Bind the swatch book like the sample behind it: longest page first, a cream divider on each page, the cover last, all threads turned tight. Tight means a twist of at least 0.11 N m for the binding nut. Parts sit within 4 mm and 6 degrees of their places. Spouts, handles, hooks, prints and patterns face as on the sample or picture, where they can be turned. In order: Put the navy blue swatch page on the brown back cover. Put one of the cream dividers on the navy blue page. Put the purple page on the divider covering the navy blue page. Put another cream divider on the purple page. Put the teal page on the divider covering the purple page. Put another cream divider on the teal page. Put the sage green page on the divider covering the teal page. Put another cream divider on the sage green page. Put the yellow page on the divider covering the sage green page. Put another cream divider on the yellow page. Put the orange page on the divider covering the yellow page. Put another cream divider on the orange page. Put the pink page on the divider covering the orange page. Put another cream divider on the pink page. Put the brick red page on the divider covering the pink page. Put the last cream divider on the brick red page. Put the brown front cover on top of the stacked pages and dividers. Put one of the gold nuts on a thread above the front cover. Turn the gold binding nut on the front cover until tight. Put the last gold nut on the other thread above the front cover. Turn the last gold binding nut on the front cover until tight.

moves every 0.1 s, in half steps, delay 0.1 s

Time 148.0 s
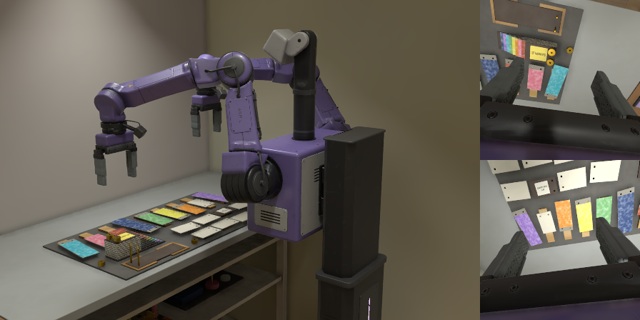C514 R473595728500600500437500422094e556548739 L417607628500600500438500422094e499534625

hold
R500496500 L500496500
R500486500e500486500 L500486500e500486500
R500472500e500472500 L500472500e500472500
R500454500e500456500 L500454500e500456500
R502440499e499446498 L502440499e502446499
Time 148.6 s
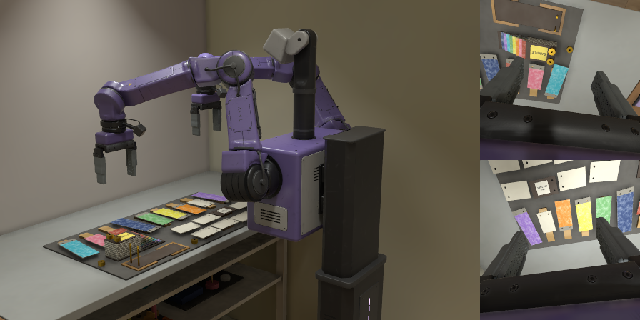C514 R473593728500600500437500422094e556547739 L417605628500600500438500422094e499532625

R502432499e500440496 L500432500e501442497
R502434499e501440497 L500434500e501442497
R500440500e499442498 L500440500e500442500
R500442500e500442500 L500442500e500442500
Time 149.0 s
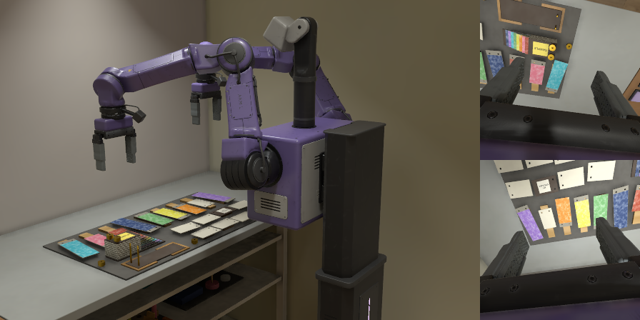C514 R473584728500600500437500422094e556538739 L417597628500600500438500422094e499524625

R498444501e500442500 L500444500e500442500
R500444500e500442500 L500444500e500442500
R500442500e500442500 L500442500e500442500
R500442500e500442500 L500442500e500442500
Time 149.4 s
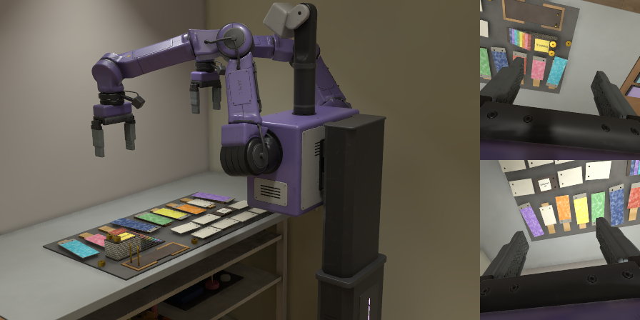C514 R473574728500600500437500422094e556529739 L417586628500600500438500422094e499515625

R500440500e500442500 L500440500e500442500
R500442500e500442500 L500442500e500442500
R500442500e500442500 L500444500e500442500
R500450500e502444504 L500450500e499442503
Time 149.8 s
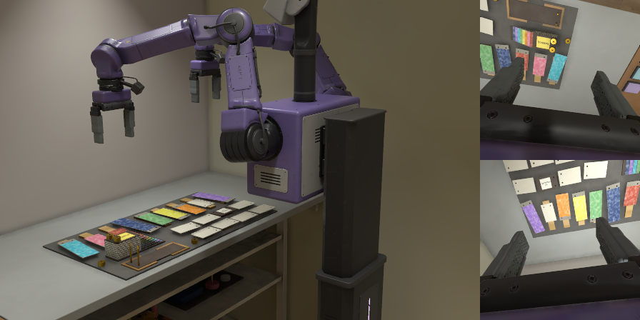C514 R473565728500600500437500422094e556520739 L417577628500600500438500422094e499506624

R500460500e501452506 L502462499e497448504
L502476499
hold
hold
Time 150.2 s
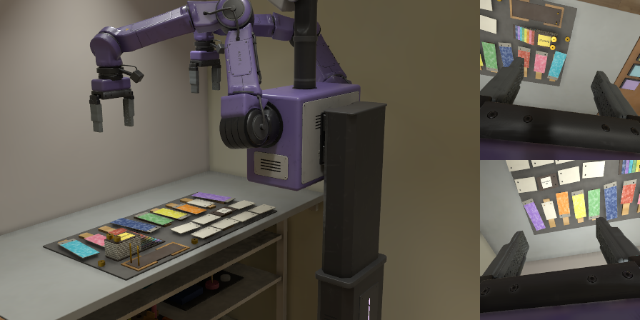C514 R473558728499600501437500422094e556512739 L417570628500600500438500422094e499497625

hold
hold
B499500495
B497500485
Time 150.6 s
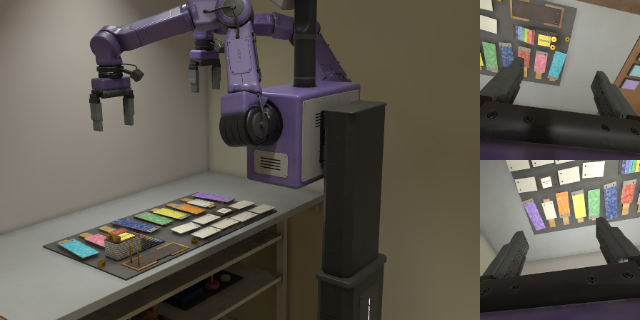C514 R473558728500600500437500422094e556512739 L417570628500600500438500422094e499497625

B494500473
R505498502 L502498504 B491500462
B489500452
R507498501 L504498503 B487501443
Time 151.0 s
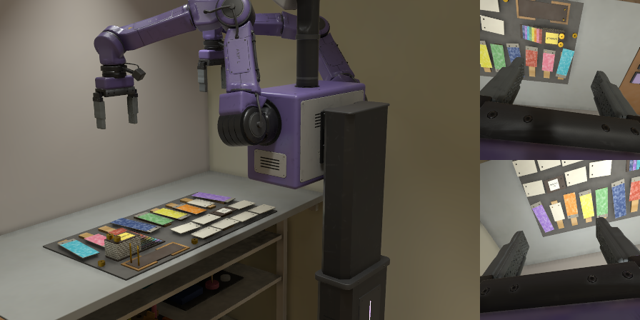C514 R482558733500600501431500428094e564512738 L418570637500600500432500427094e500497627

B485501435
B483501429
L503500501 B482501424
B481501420
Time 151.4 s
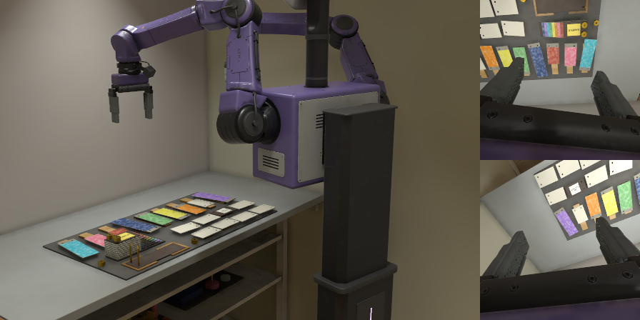C514 R507558741500600500419500442094e586512731 L425570659500600500419500441094e503497633

B481501417
R502500499 B481502415
L500498500 B481502415
B481502418
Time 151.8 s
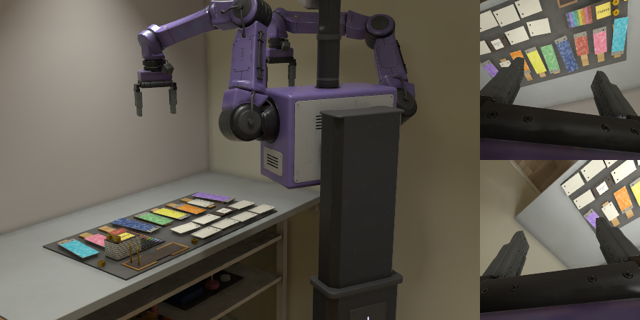C514 R538558744500600501407500463094e613512715 L440570684500600500407500462094e509497640

B482501423
R499498498 B483501428
B484501434
L497500499 B486501441
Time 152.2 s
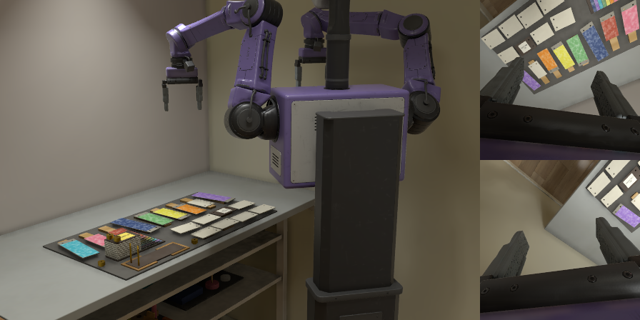C514 R567558740500600501401500484094e634512695 L458570703500600500401500483094e516497645

L497500499 B489501450
R498500501 B491501460
R496500502 B493501470
L496502500 B495500481
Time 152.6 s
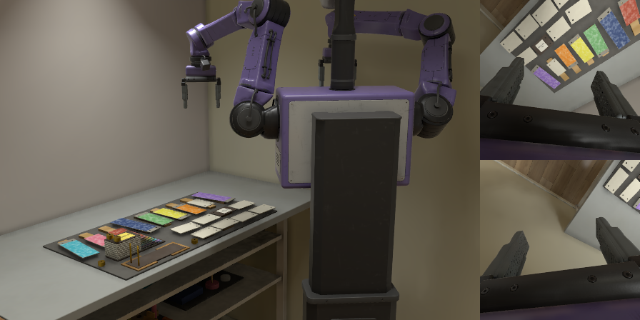C514 R584558734500600501400500498094e645512679 L471570712500600500400500497094e521497648

R494500501
hold
hold
L498500501
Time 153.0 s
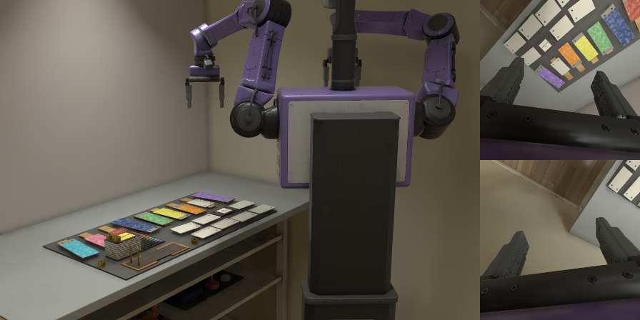C514 R586558733500600501400500500094e647512676 L473570713500600500400500499094e522497648

hold
L501498497
hold
hold
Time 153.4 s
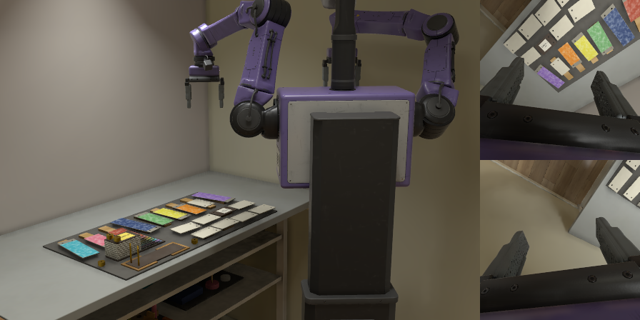C514 R586558733500600501400500500094e647512676 L473570713500600500400500499094e522497648

hold
hold
hold
hold
L497500499500494500500
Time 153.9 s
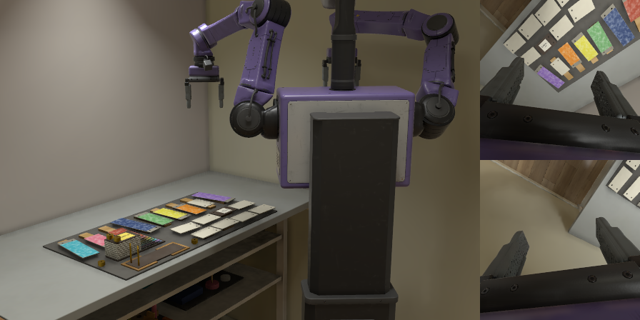C514 R586558733500600501400500500094e647512676 L473570714500600500400500499094e522497648

L494500496500484500500
L486500493500466500500
L480500490500448500500
L472500487500428500500
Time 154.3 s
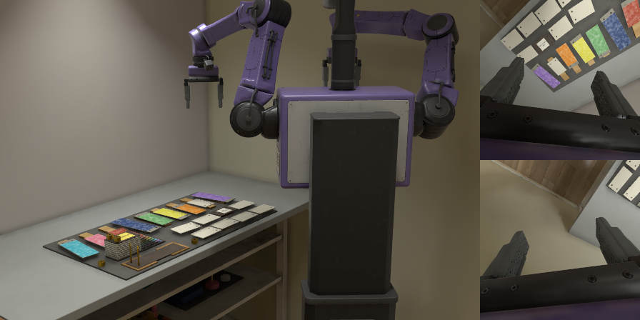C514 R586558733500600501400500500094e647512676 L472570713500600500401500489094e522497648

L466500485500412500469
L463500482500402500500e515512526
L460500481500398500500e514514529
L460502481500396500500e512514530
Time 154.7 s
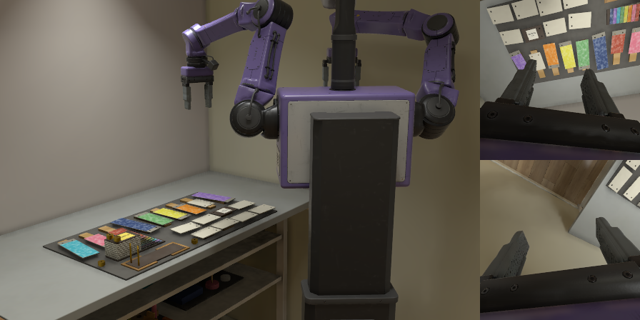C514 R586558733500600501400500500094e647512676 L466570711500600500416500446063e524498651

L460506481500394500500e497508521
L460522481500394500500e489504518
L460540481500394500500
L459566479500394500500
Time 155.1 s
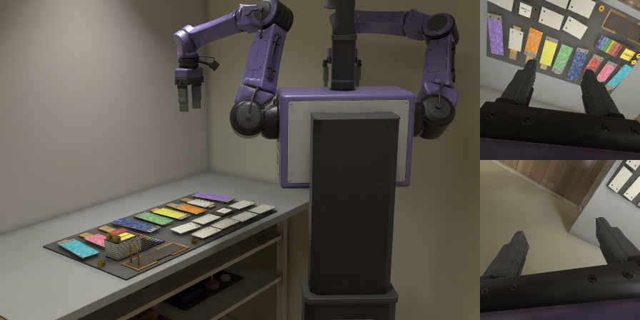C514 R586558733500600501400500500094e647512676 L460572708500600500459501409063e524500655

L460586481498396501500
L458600482498396501500
L460606481498396501500
L459610479501394502500e479538569
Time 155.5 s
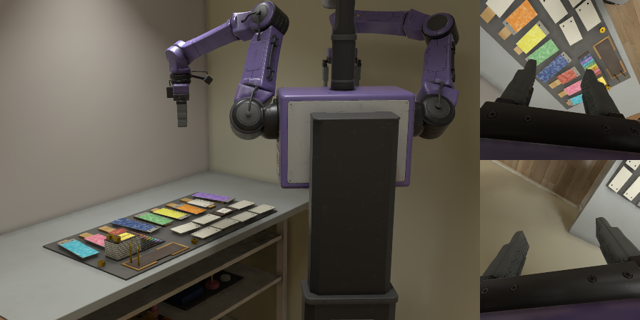C514 R586558733500600501400500500094e647512676 L454585705501600500514500401063e522502662

L459610479501394502500e476542571
L459612479501394502500e469546570
L459612479501396502500e461548567
L460612481501396502500e455550563
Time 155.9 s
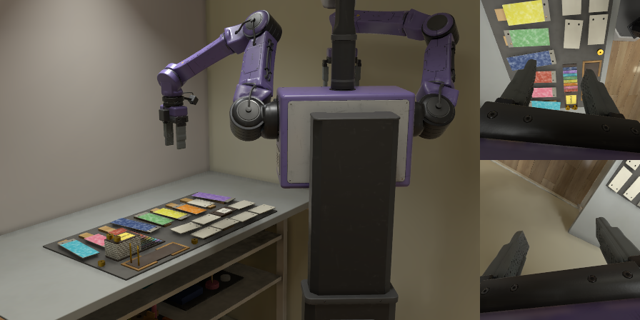C514 R586558733500600501400500500094e647512676 L448602702501600500566500425063e518508673

L460612481500396500500e449554561
L460612481500394500500
L459612479500394500500
L459610479501394502500
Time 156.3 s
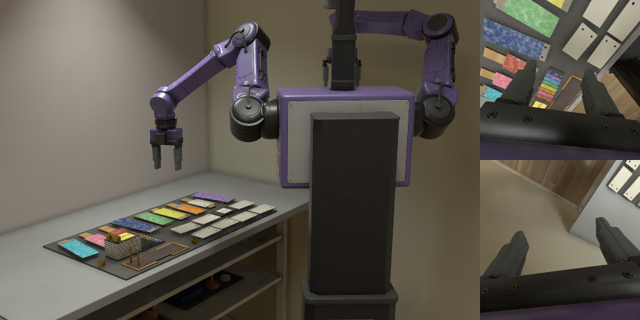C514 R586558733500600501400500500094e647512676 L441620699501600500596499472063e510517683

L459610479499394503500e437566545
L460610481501396502500e438572542
L460612481500396500500
L460612481500398500500
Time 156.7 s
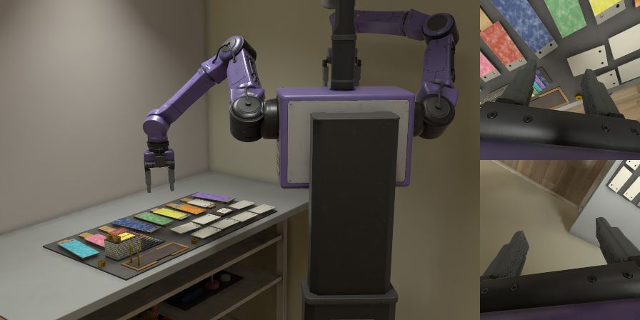C514 R586558733500600501400500500094e647512676 L435637696500600500596500529063e500526690

L463610482500400500500
L466602485501412502500
L472590487501428502500e453566513
L481570491501450502500
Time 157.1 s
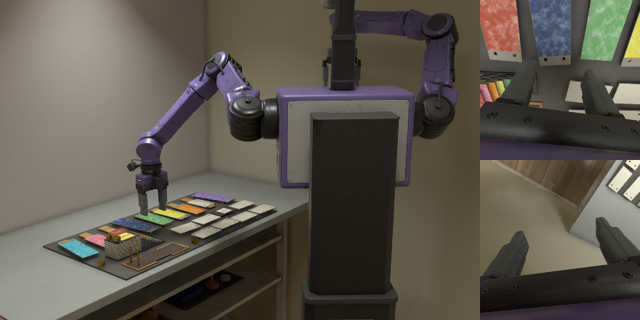C514 R586558733500600501400500500094e647512676 L429654693501600500568500573063e489538694

L489548494501468502500
L495526498
L499512498500492500500
hold
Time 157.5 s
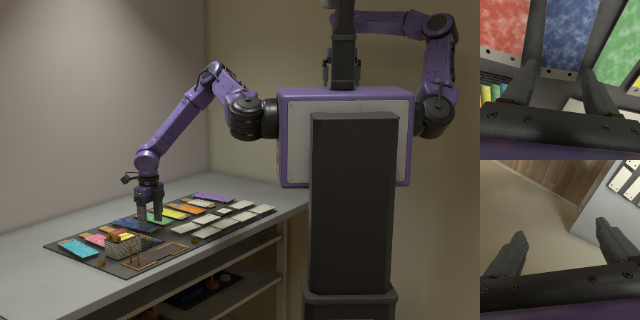C514 R586558733500600501400500500094e647512676 L427662692500600500554500584063e484546696

hold
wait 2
L498506501
L496512502500502500500
L496520502
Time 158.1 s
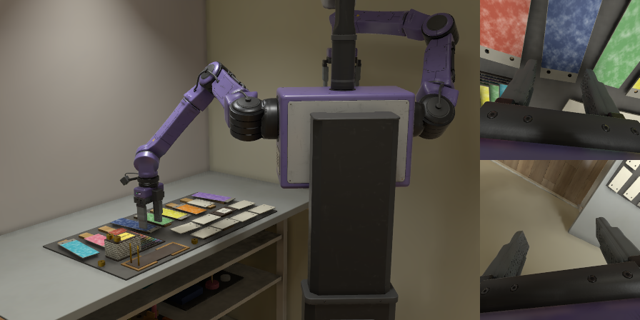C514 R586558733500600501400500500094e647512676 L427663693500600500553500585063e484546696

L498524501
L500522500
L501516502
hold
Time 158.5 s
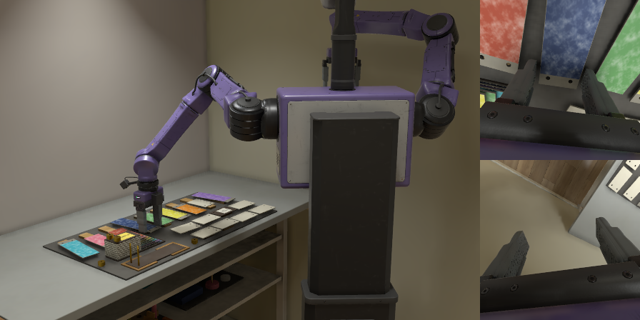C514 R586558733500600501400500500094e647512676 L427666693500600500554500584063e483548696

hold
hold
L499500498500500500485
hold
hold
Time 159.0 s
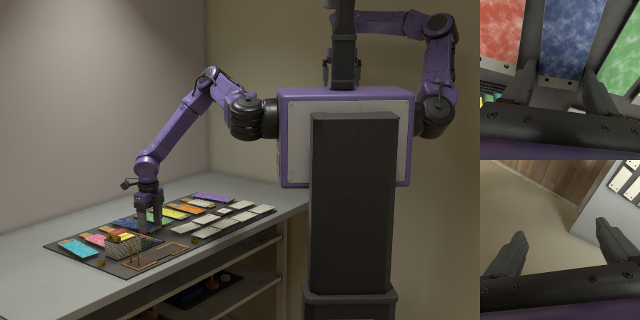C514 R586558733500600501400500500094e647512676 L427667693500600500554500584059e482549696

hold
hold
L500500500500500500492
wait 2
L500488500
L500474500
L501448493501506502500e519468498
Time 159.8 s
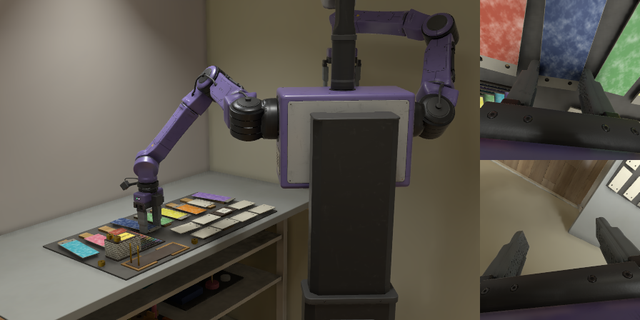C514 R586558733500600501400500500094e647512676 L427666693500600500554500584055e482549696

L503428483500514500500
L505422463500530500500
L506430442500546500500
L509452414498568501500
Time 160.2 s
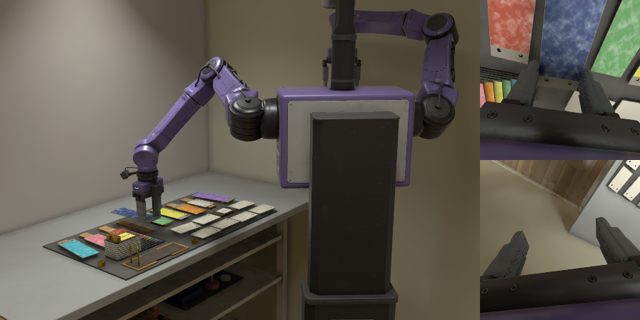C514 R586558733500600501400500500094e647512676 L427656690500600500561500579055e485542695

L509472392498584501500e482460475
L509488379500596500500e468472475
L511496371499602498500e456480472
L511500369499604498500e448484469
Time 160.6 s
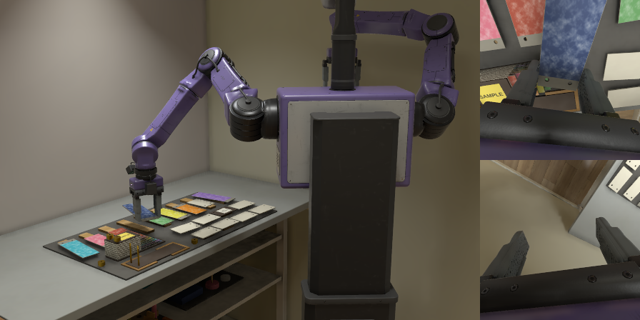C514 R586558733500600501400500500094e647512676 L428651676500600500586500551055e483535691

L513500368498606501500e445492466
L512500366498606501500e445496468
L511500369500606500500e444504469
L511500378500600500500e445512473
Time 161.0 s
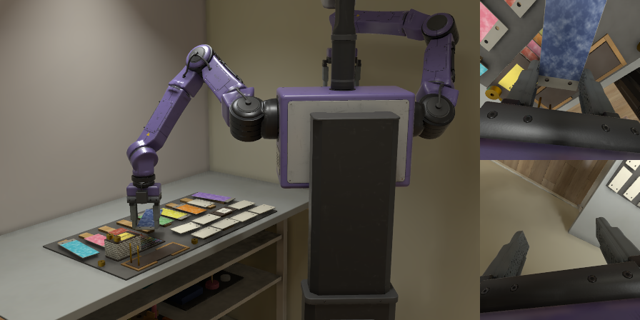C514 R586558733500600501400500500094e647512676 L430651653500600500600500491055e475533686

L510500389500590500500
L509500410498574501500
L506500433498554501500
L506500460498534501500
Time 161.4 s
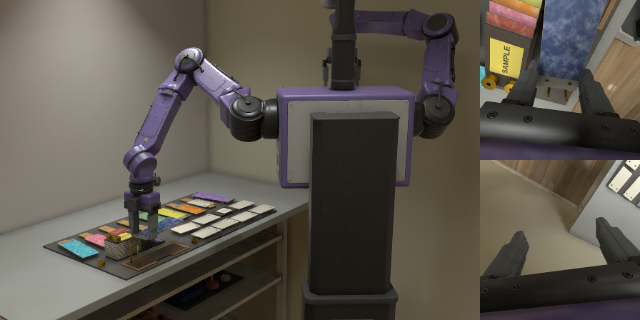C514 R586558733500600501400500500094e647512676 L431651636500600500584500447055e467535682

L503500479500518500500
hold
hold
hold
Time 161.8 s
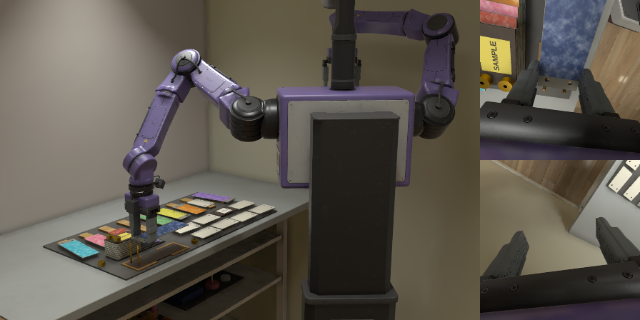C514 R586558733500600501400500500094e647512676 L432652632500600500578500438055e464536680

hold
L496500495
L489500490
L483502482
L477502475
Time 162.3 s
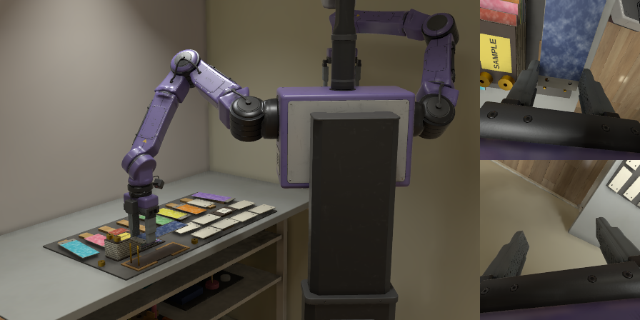C514 R586558733500600501400500500094e647512676 L431652632500600500578500437055e463536680

L478504477
L483502482
hold
L495500494
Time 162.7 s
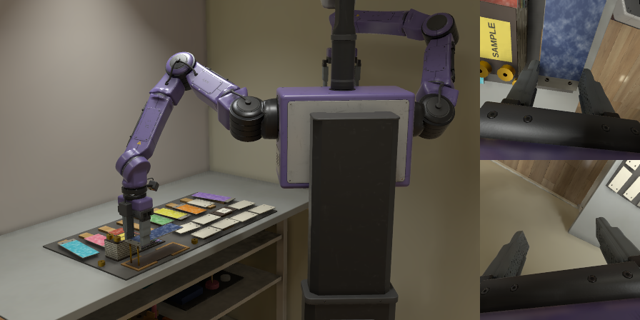C514 R586558733500600501400500500094e647512676 L428652628500600500578500437055e460537678

hold
hold
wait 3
L501504502
L501506502
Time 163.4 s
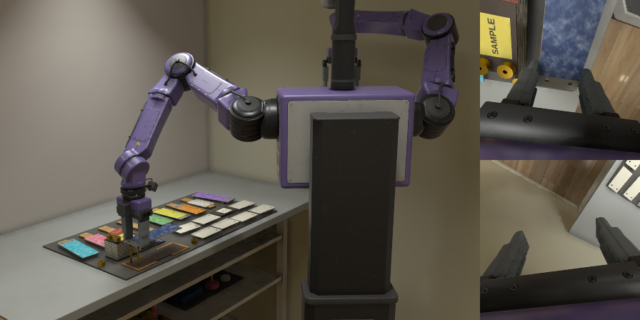C514 R586558733500600501400500500094e647512676 L427652628500600500578500438055e459538677

L500510500
L500512500
L502514499
L502514499
